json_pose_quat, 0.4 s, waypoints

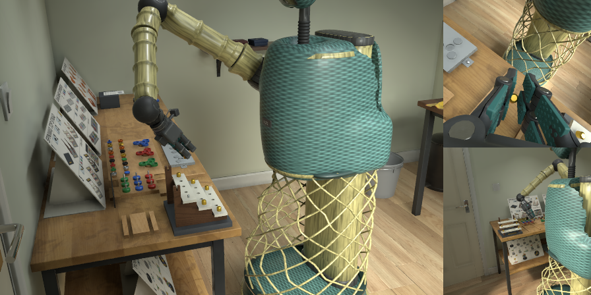R 504 -39 131, -62 -15 -77, -23 97 -1, 13. Base. Camera 1031 1366 711, -40 -84 -36, -90 44 -3
{"arm": {"position": [0.504, -0.039, 0.131], "rotation": [0.338, 0.106, -0.934, 0.042], "gripper": 0.013}, "base": [0.000, 0.000, 0.000]}

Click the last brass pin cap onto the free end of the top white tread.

{"arm": {"position": [0.551, 0.109, 0.147], "rotation": [0.341, 0.012, -0.940, 0.003], "gripper": 0.000}}
